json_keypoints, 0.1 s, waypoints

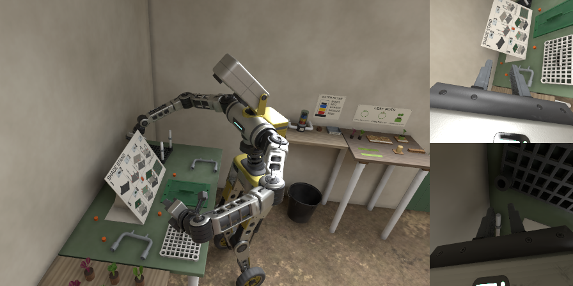R 572 -460 70, 46 4 -89, -88 18 -44, 25. L 550 337 360, 17 -90 -39, -52 26 -82, 34. Base. Camera 728 998 1073, -37 -75 -55, -91 41 6
{"right": {"points": [516.8, -465.0, 176.0, 591.7, -464.1, 79.6, 552.1, -455.8, 59.5]}, "left": {"points": [529.3, 445.5, 407.0, 535.6, 344.0, 337.8, 563.6, 330.0, 382.2]}, "base": [0.0, 0.0, 0.000]}

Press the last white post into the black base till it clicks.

{"right": {"points": [534.4, -446.8, 167.9, 618.2, -436.8, 79.7, 581.4, -422.5, 57.9]}, "left": {"points": [529.2, 447.0, 407.9, 535.9, 345.4, 338.7, 563.4, 331.3, 383.4]}, "base": [0.0, 0.0, 0.001]}
